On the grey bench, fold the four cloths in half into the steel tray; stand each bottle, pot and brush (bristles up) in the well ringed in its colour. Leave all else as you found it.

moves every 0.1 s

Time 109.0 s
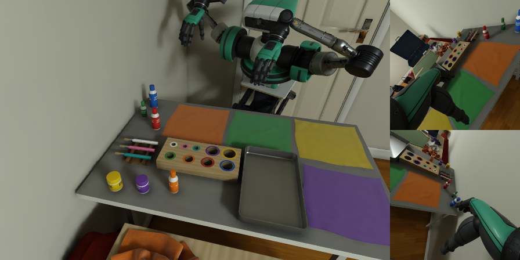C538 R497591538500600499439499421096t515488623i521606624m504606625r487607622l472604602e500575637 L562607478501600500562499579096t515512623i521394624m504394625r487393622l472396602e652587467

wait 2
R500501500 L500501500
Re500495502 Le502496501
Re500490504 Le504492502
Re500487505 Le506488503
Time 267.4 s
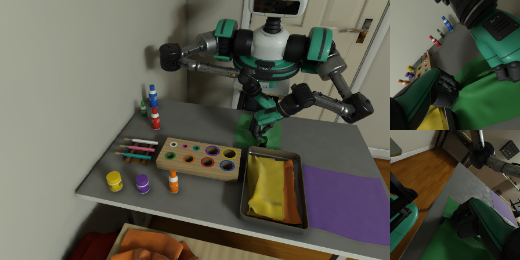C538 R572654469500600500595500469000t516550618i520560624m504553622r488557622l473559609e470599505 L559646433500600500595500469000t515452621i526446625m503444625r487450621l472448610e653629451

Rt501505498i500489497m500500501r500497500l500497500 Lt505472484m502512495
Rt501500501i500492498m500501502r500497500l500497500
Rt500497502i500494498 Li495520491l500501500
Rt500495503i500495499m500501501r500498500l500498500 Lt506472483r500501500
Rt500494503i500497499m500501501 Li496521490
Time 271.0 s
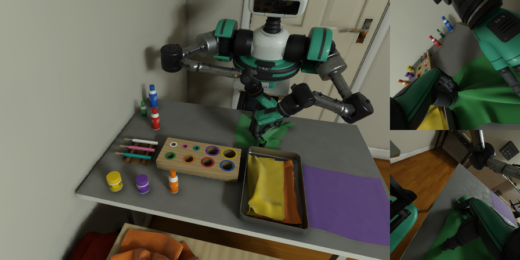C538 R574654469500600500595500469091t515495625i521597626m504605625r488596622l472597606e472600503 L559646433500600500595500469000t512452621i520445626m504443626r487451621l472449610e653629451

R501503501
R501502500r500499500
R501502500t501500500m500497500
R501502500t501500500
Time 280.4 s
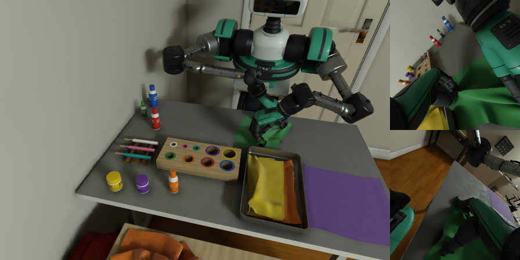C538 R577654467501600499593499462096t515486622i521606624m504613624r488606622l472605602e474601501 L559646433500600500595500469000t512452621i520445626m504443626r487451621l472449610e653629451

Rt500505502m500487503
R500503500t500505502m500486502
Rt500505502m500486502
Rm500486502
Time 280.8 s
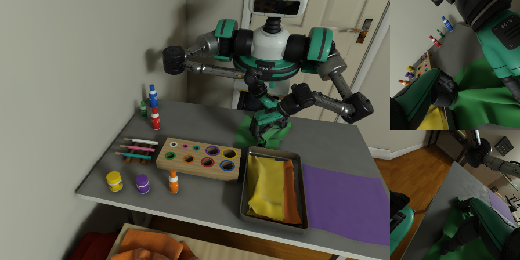C538 R578654467501600499593499462096t515488623i521604625m504608624r488606622l472605602e474601500 L559646433500600500595500469000t512452621i520445626m504443626r487451621l472449610e653629451

R499503501
R500503500t501504501i500499500m500488502
Rm500488502
R499503500i500501500
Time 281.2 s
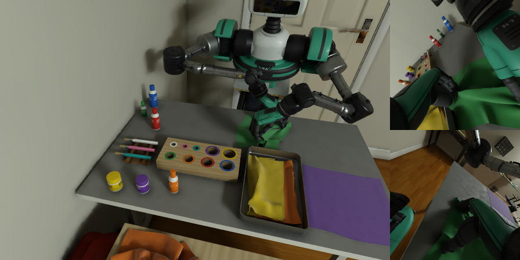C538 R578654467501600499593499463096t515489623i521603625m504606625r488607622l472605602e474601500 L559646433500600500595500469000t512452621i520445626m504443626r487451621l472449610e653629451

R499503501i500502500
R500502501i500502500
hold
R499503500t500501501
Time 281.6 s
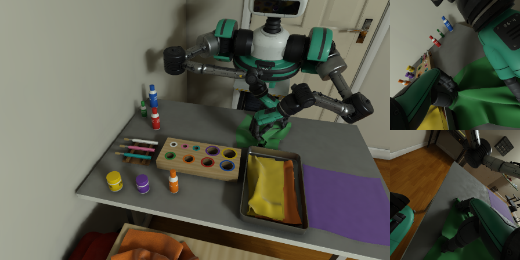C538 R578654467501600499593499462096t516491624i521605624m504605625r488606622l472605602e475601499 L559646433500600500595500469000t512452621i520445626m504443626r487451621l472449610e653629451

R499503500t500499500
Rm500492502
R500503501
Rt499499499m500494501
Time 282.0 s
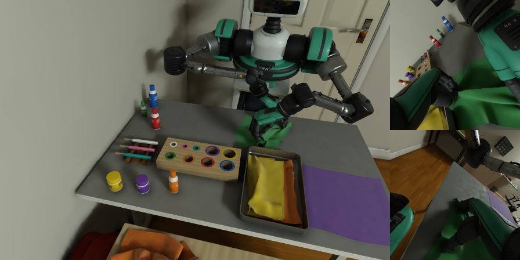C538 R579654467501600499593499462096t516490624i521605624m504603626r488606622l472605602e475601499 L559646433500600500595500469000t512452621i520445626m504443626r487451621l472449610e653629451

R500503501t499498499
R500503500m500496501
hold
Rt500499500m500498501
R500503500
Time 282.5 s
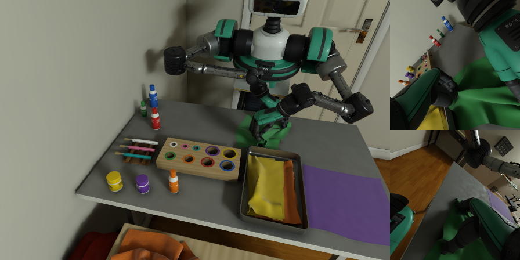C538 R579654466501600499593499462096t515488623i521605624m504602626r488606622l472605602e475601499 L559646433500600500595500469000t512452621i520445626m504443626r487451621l472449610e653629451

Rm500499501
R501502500m501500500
Rm501501500
R501503500m501502500
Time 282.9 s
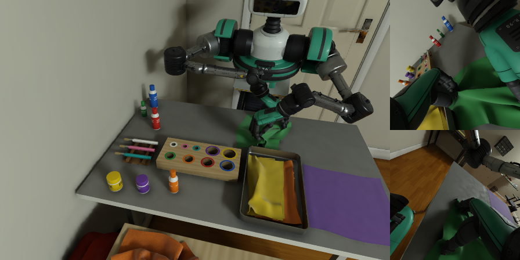C538 R579654466501600499593499462096t515487623i521605624m504602626r488606622l472605602e476601499 L559646433500600500595500469000t512452621i520445626m504443626r487451621l472449610e653629451

Rm500503500
Rm500505500
hold
Rm500506500
Rm500507500
Rm500508499
R501500500500500500500m500509499
R501499500501500501500m500509499
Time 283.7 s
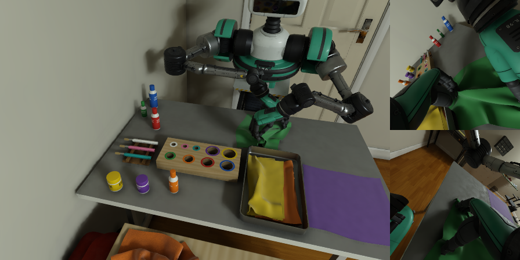C538 R579654466501600499592499462096t515488623i521605624m504607625r488606622l472605602e476601499 L559646433500600500595500469000t512452621i520445626m504443626r487451621l472449610e653629451

R501497500m500503500
R500494500m500497500
R500491501m500496500
R500490500
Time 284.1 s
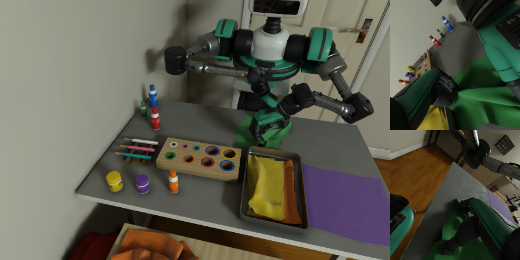C538 R580652466500600500593500462096t515488623i521605624m504609625r488607622l472605602e476600498 L559646433500600500595500469000t512452621i520445626m504443626r487451621l472449610e653629451

R500491500
R500493500
R500495500
R500497500
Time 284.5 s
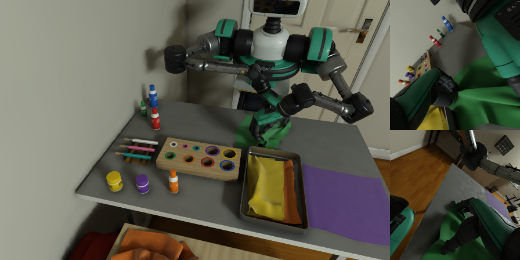C538 R580649466500600500593500462096t515488623i521605624m504607625r488607622l472605602e476599498 L559646433500600500595500469000t512452621i520445626m504443626r487451621l472449610e653629451

hold
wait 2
Rt500502501i500494501m500497500r500498500l500498501
Rt500508501i500488501m500491500r500492500l500494504
Rt500512501i500486500m500487500r500489500l500491505
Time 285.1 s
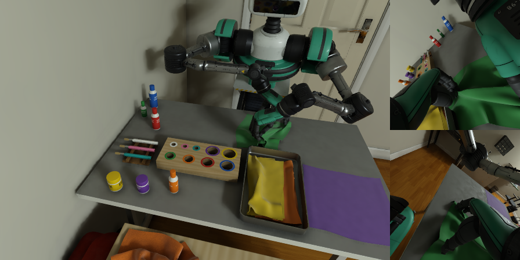C538 R580649466500600500593500462096t515490624i521598625m504603625r488603622l472602603e476599498 L559646433500600500595500469000t512452621i520445626m504443626r487451621l472449610e653629451

R500499500500501500500t500513501i500488500m500487500r500489500
R500499499i500488500m500487500r500489500l501494503
R500499499500502500500i500494500m500488500r500489500l501491503
R500500499t500503498i500495500m500490500r500489500l500489502
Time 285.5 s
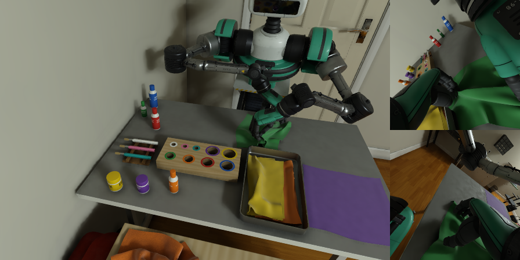C538 R580648466500600500592500461066t515503625i521583625m504586625r488588622l473592608e476599498 L559646433500600500595500469000t512452621i520445626m504443626r487451621l472449610e653629451

R500500499500501500500t500508499i500496500m500495500r500495500
R500500499500501500500t500506500i500499500m500500501r500496500l500495500
R501500500500502500500t500509500i500493500m500496500
R501500500t500502500i500499500m500498500
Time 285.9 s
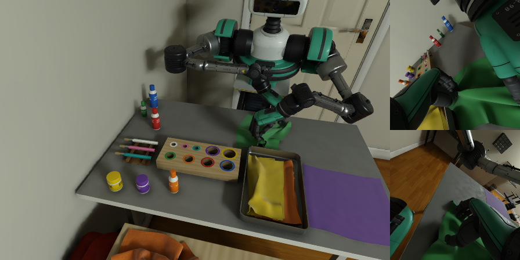C538 R580648466500600500591500459055t515511624i521580625m504581626r488581622l472583609e476599498 L559646433500600500595500469000t512452621i520445626m504443626r487451621l472449610e653629451

R500499500500502500500t500505500i500497500
R500499499t500501500i500502500m500501500
hold
R500500499500501500500
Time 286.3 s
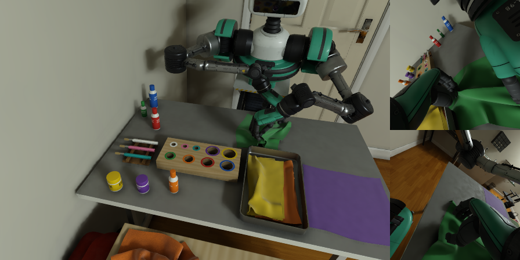C538 R580648465500600500590500457050t515514624i521579625m504580625r488581622l473583609e476599498 L559646433500600500595500469000t512452621i520445626m504443626r487451621l472449610e653629451

R500500499500502500500
hold
R500500500499501500500
R500499500500502500500
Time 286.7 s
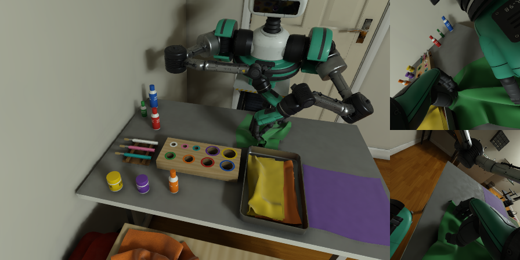C538 R580648465500600500590500455050t515514624i521579625m504580625r488581622l473583609e476599498 L559646433500600500595500469000t512452621i520445626m504443626r487451621l472449610e653629451

R500499499500502500500
hold
R501500499500501500500
hold
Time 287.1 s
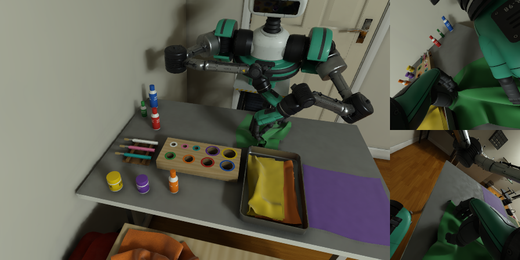C538 R580648465500600500588500453050t515514624i521579625m504580625r488581622l473583609e476599497 L559646433500600500595500469000t512452621i520445626m504443626r487451621l472449610e653629451

R500500500
R500501500
R500503500500501500500
R500506500
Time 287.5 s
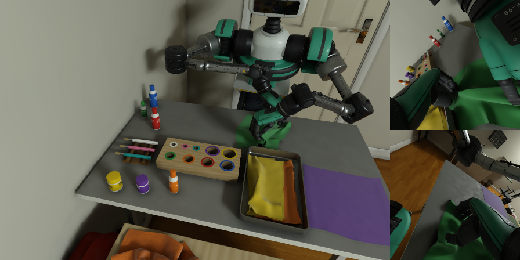C538 R580649464500600500588500452050t515514624i521579625m504580625r488581622l473583609e477599497 L559646433500600500595500469000t512452621i520445626m504443626r487451621l472449610e653629451

R500508500500501500500
R500507499
R500505500500501500500
R500503500
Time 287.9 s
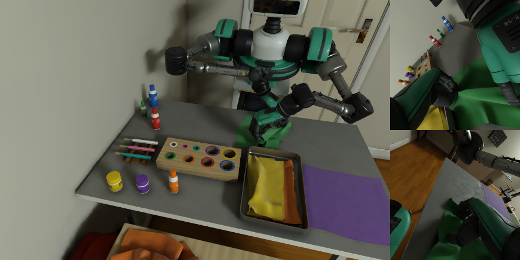C538 R580652464500600500587500451050t515514624i521579625m504580625r488581622l473583609e477600497 L559646433500600500595500469000t512452621i520445626m504443626r487451621l472449610e653629451

hold
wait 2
R500500500
R500501500
R500503500
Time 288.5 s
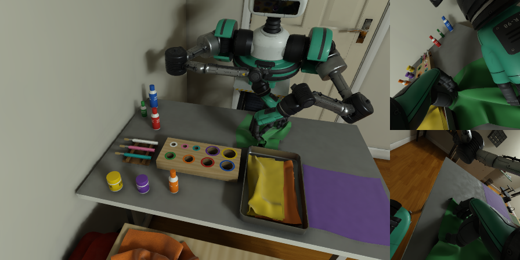C538 R580653464500600500587500451050t515514624i521579625m504580625r488581622l473583609e477601497 L559646433500600500595500469000t512452621i520445626m504443626r487451621l472449610e653629451

R500503500
R500503501
R500503501
R500503501
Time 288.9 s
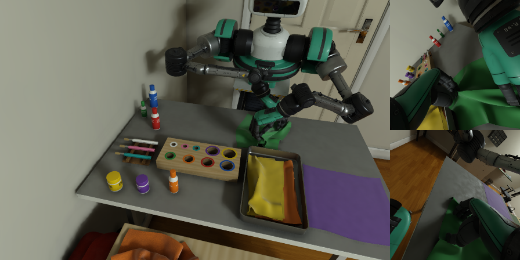C538 R580654464500600500587500451050t515514624i521579625m504580625r488581622l473583609e477602498 L559646433500600500595500469000t512452621i520445626m504443626r487451621l472449610e653629451

R500503500
R500504500
Ri500501500
R500503500
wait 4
Rr499500500
Ri500502500
hold
hold
Rm500501501r501500500
Ri501502501
hold
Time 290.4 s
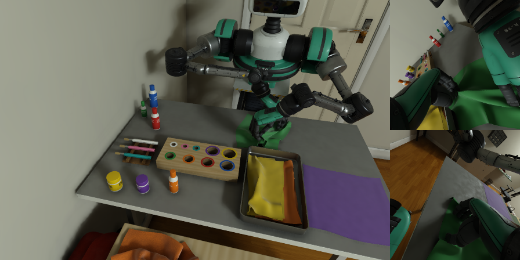C538 R580654464500600500587500451051t515514624i521580626m504579625r488580622l473583609e477602497 L559646433500600500595500469000t512452621i520445626m504443626r487451621l472449610e653629451

hold
hold
Rm500502500
Ri500502500
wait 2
Rt500506500i500494500m500495500r500494500l500495500
Rt500511500i500488500m500489500r500489500l500489500
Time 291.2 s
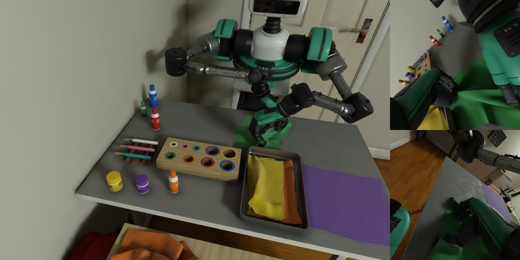C538 R580654464501600500587499451051t515514624i521579626m504579625r488579622l473581609e477602498 L559646433500600500595500469000t512452621i520445626m504443626r487451621l472449610e653629451

R500502500t500512500i500488500m500488500r500488500l500488500
R500503501t500511500i500499499m500495500r500494500l500496500
R499503501500500501500t500505500m500496500r500497500l500497500
R499503501t500502500i500499499m500499500r500498500l500498500
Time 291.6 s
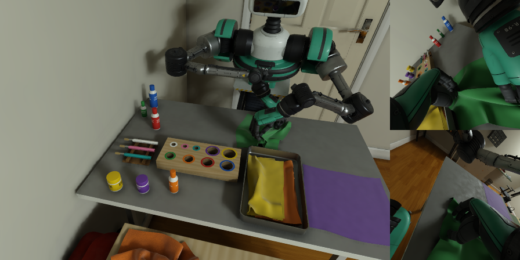C538 R580654464500600500587500451034t515523625i521576625m504569625r488568622l472572609e477602497 L559646433500600500595500469000t512452621i520445626m504443626r487451621l472449610e653629451

Rt501514496i500487498m500496498r500496500l500495500
Rt503528490i499479496m500493497
Rt505539483i499476493m500489496r500497500l500497500
Rt503526488i499484495r500497500l500497500
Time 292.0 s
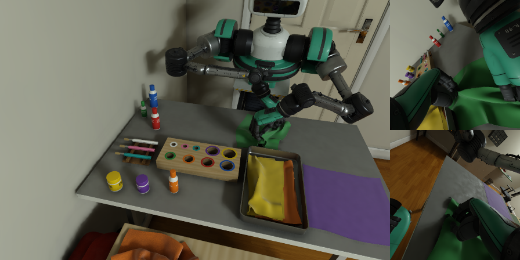C538 R580654464500600500587500451000t517546617i520560623m504561623r488564622l472567609e477602497 L559646433500600500595500469000t512452621i520445626m504443626r487451621l472449610e653629451

R500502500t501509497i500490497m500495499r500496500l500496500
Rt500501501i500493499m500498501r500496500l500495500
Rt500495503i500495500m500500502r500496500l500496500
R500503501t499493504i500497500r500496500l500496500
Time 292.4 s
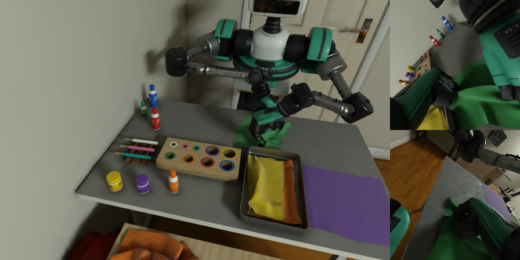C538 R580654464500600500587500451000t517546618i520560624m504558623r488560622l472561609e477602497 L559646433500600500595500469000t512452621i520445626m504443626r487451621l472449610e653629451

Rt499492504i500498500m500501501
Rt499494503r500497500l500497500
Rt499495502i500500501m500500501
Rt500496501m500500501
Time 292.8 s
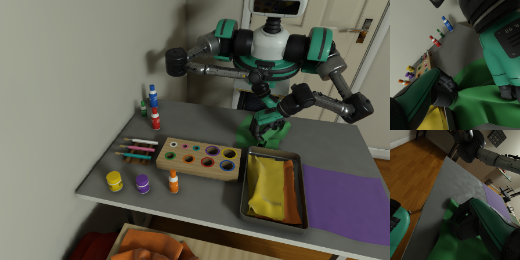C538 R580654464500600499587499451006t516538623i520559624m504559624r488556622l472558609e477602497 L559646433500600500595500469000t512452621i520445626m504443626r487451621l472449610e653629451

R499503501t500496501
R499503501r500499500l500499500
hold
Rt500498501i501501500
hold
Rt500497501
Ri500501501
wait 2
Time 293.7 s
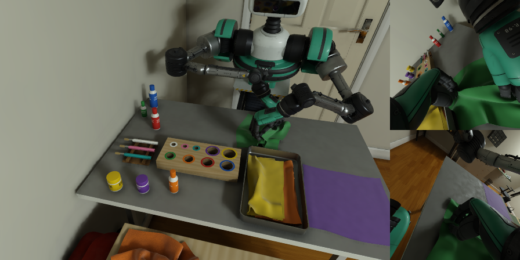C538 R580654464500600500587500451008t516536623i521560625m504559625r488555622l472557609e477602497 L559646433500600500595500469000t512452621i520445626m504443626r487451621l472449610e653629451

R499500501
R499499501
Rr500499500
hold
Ri500499500
hold
Rt500502500m500499500l501499500
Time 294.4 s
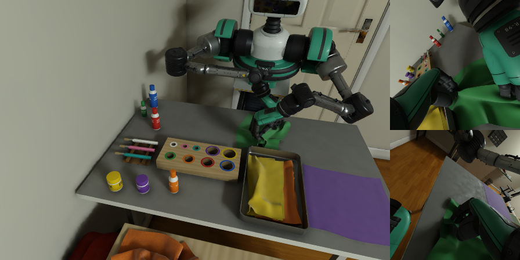C538 R580654464500600500587500451011t515533624i521560625m504559625r488554622l472557609e477602497 L559646433500600500595500469000t512452621i520445626m504443626r487451621l472449610e653629451

Rt500508498i500496499m500497500
Rt501515495i500492497m500496498
Rt502518493i500489496m500495498r500499500l500499500
Rm500496498
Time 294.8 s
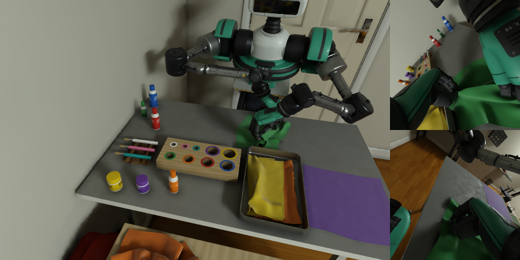C538 R580654464500600500587500451000t516542622i521556624m504554623r488554622l473555609e477602497 L559646433500600500595500469000t512452621i520445626m504443626r487451621l472449610e653629451

hold
Rt501511496
Rl500499500
Rt501512496m500498500r500499500
hold
Ri499491497l500499500
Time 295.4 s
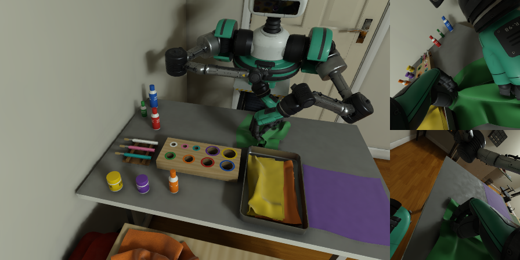C538 R580654464500600500587500451000t516543622i521557625m504553624r488552622l472553609e477602497 L559646433500600500595500469000t512452621i520445626m504443626r487451621l472449610e653629451

Rt501512495i499490497m500497499r500499500
Rl500499500
Rt501513495r500499500l500499500
Rm501497499r500499500
Ri499490496l500499500
Rr500499500
Ri499489496
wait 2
R500498500t501514494m500496498 L500499500
R500496500 L500497500500501500500
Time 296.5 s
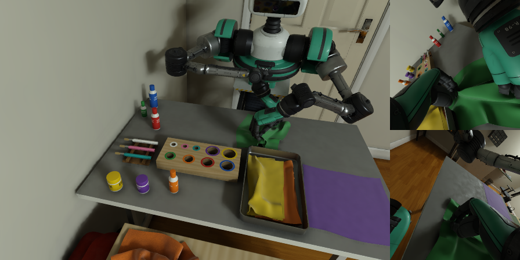C538 R580653464500600500587500451000t516543623i521556625m504552624r488550622l472552609e477602497 L559646433500600500595500469000t512452621i520445626m504443626r487451621l472449610e653629451

R500493501 L500496500500502500500
R500491501 L500495500500502500500
R500488501 L500495500500502500500
R500487501 L500493501500503500500
